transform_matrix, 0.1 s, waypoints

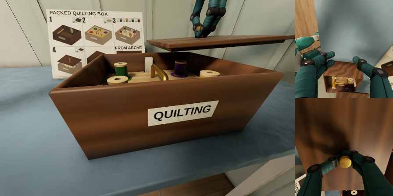R 426 -329 173, 0 -2 -100, -97 25 0, 3, tips 0 -13 144, 12 5 145, -12 9 146. L 434 186 190, -5 -26 -97, 99 -16 0, 44, tips 0 31 146, 12 -30 147, -12 -30 147. Base. Head -25 32. Camera 181 -39 159, 77 -37 -52, -43 -90 0
right matrix: -0.247 -0.969 -0.001 0.426 -0.969 0.247 -0.021 -0.329 0.021 -0.004 -1.000 0.173; gripper: 0.003; thumb: 0.000 -0.013 0.144; index: 0.012 0.005 0.145; middle: -0.012 0.009 0.146
left matrix: 0.158 0.986 -0.047 0.434 0.952 -0.165 -0.257 0.186 -0.262 -0.005 -0.965 0.190; gripper: 0.044; thumb: 0.000 0.031 0.146; index: 0.012 -0.030 0.147; middle: -0.012 -0.030 0.147
base: 0.000 0.000 0.000
head: -0.443 0.551

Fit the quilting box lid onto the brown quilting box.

right matrix: -0.246 -0.969 -0.013 0.404 -0.969 0.246 -0.007 -0.256 0.010 0.011 -1.000 0.173; gripper: 0.000; thumb: 0.000 0.008 0.133; index: 0.012 -0.007 0.139; middle: -0.012 -0.009 0.138
left matrix: 0.154 0.987 -0.049 0.434 0.953 -0.162 -0.257 0.188 -0.261 -0.007 -0.965 0.190
base: -0.001 0.000 -0.001
head: -0.441 0.551
